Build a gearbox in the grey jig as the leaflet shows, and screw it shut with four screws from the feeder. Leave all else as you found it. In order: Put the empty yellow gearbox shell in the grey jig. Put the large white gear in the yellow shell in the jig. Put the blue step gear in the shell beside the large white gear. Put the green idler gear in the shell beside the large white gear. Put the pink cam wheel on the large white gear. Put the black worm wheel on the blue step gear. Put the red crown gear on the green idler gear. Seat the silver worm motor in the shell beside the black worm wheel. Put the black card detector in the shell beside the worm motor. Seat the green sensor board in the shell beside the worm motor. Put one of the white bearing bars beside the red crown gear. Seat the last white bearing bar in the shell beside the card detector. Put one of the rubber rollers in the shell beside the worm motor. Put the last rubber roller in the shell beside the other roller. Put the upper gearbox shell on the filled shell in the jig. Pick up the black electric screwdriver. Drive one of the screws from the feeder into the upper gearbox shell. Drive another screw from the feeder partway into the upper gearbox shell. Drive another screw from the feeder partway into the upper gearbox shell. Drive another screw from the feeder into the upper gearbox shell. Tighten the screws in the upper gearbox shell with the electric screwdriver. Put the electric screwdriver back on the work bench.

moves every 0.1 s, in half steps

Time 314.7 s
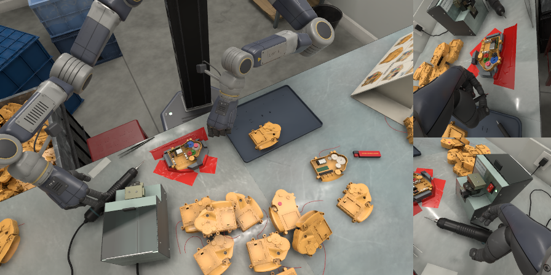C560 R414665306512595528574510433060t515510624i523584625m506585625r490540566l479539560e394630381 L498675358504600508541491591000t517465606i519445608m507457569r491459561l479460555e574635417

L460500473503464497500e445486452
L460498473504464499500
L460500473504464499500
L460500471504464499500
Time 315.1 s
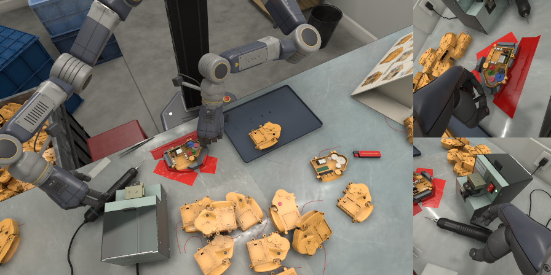C560 R414665306512595528574510433060t515510624i523584625m506585625r490540566l479539560e394630381 L489676352503599513514487598000t517465606i519445608m507457569r491459561l479460555e561632408

L460500473504462499500
L462498472504462499500
L462498472504464499500
L462500472504464501500e428478477
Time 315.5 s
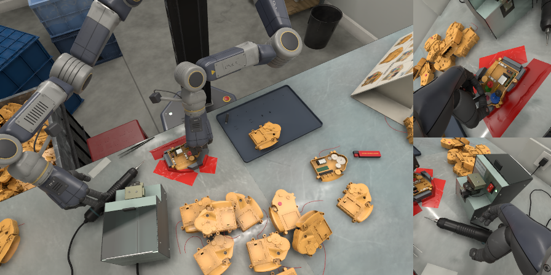C560 R414665306512595528574510433060t515510624i523584625m506585625r490540566l479539560e394630381 L480676345499598517485483597000t517465606i519445608m507457569r491459561l479460555e545629401

L460500473502464501500e429474481
L462500472502464501500
L463500474504466501500
L465504478504468501500
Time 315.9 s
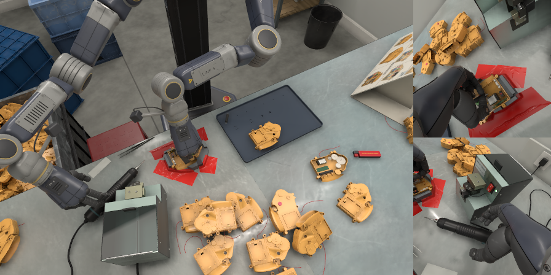C560 R414665306512595528574510433060t515510624i523584625m506585625r490540566l479539560e394630381 L471676338493598520459479589000t517465606i519445608m507457569r491459561l479460555e529624398

L477510483502476501500
L487516491500486502500
L495512497498494500500
hold
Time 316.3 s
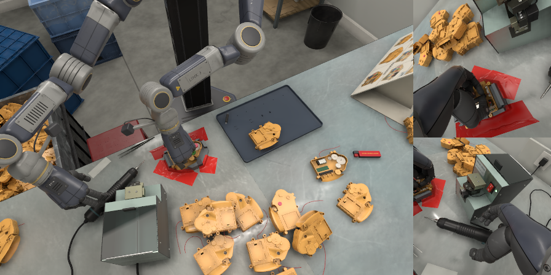C560 R414665306512595528574510433060t515510624i523584625m506585625r490540566l479539560e394630381 L467679336490597520448477583000t517465606i519445608m507457569r491459561l479460555e520622398

hold
L503498503
hold
L502500501501500498500
L502502501503502495500
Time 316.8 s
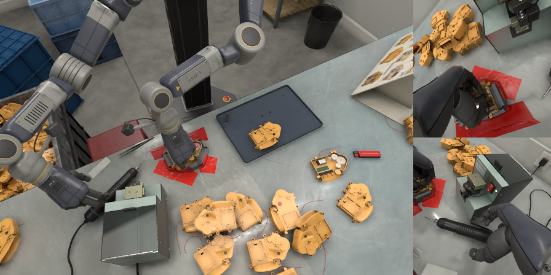C560 R414665306512595528574510433060t515510624i523584625m506585625r490540566l479539560e394630381 L467680336491597520448478583000t517465606i519445608m507457569r491459561l479460555e519622398

L500500502
hold
L502500501
L502504501
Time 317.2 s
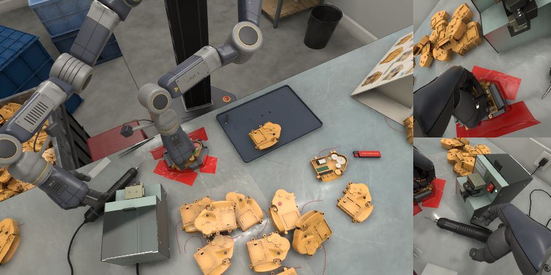C560 R414665306512595528574510433060t515510624i523584625m506585625r490540566l479539560e394630381 L467680335492597521449478583000t517465606i519445608m507457569r491459561l479460555e518622398

hold
L500502502
hold
hold
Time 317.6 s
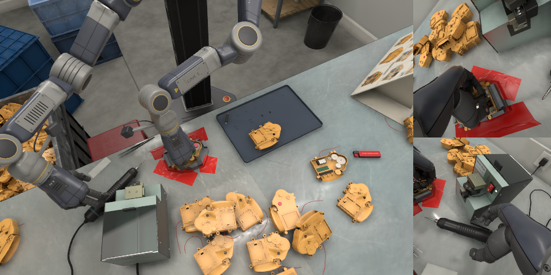C560 R414665306512595528574510433060t515510624i523584625m506585625r490540566l479539560e394630381 L467681335492597521449478583000t517465606i519445608m507457569r491459561l479460555e518622399

L503500503t501499500
Lt500499500i500501499
Lt500501500i500499500
Lt500502500i500498500
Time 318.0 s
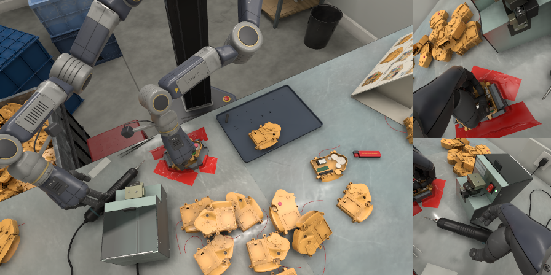C560 R414665306512595528574510433060t515510624i523584625m506585625r490540566l479539560e394630381 L467681335492597521449478583000t517465606i519445608m507457569r491459561l479460555e518622399

Lt500504500i500496500
hold
hold
hold
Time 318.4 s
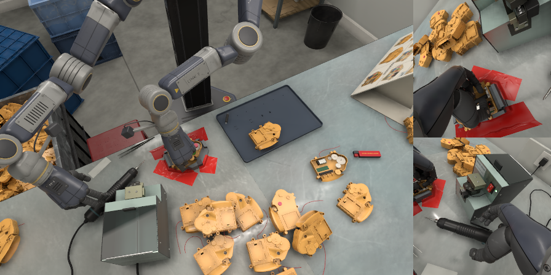C560 R414665306512595528574510433060t515510624i523584625m506585625r490540566l479539560e394630381 L467681335492597521449478583004t517468605i519441608m507457569r491459561l479460555e518622399

Lt500502501
hold
Lt499502501
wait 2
L501490504
L501480504t500501501
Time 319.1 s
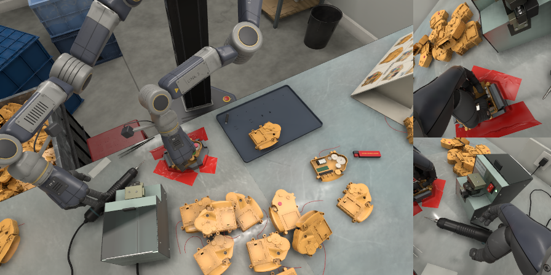C560 R414665306512595528574510433060t515510624i523584625m506585625r490540566l479539560e394630381 L467680335492597521449478583006t517470606i519441608m507457569r491459561l479460555e518622398

L503466505500504500500t500498501i499498500m500500502r500500501l500500501
L506458509500510498500t501497500m500500503r500500502l500500502
L512468514498520499500t501497500m500500504r500501503
L519482518496530499500r500501503l500500502
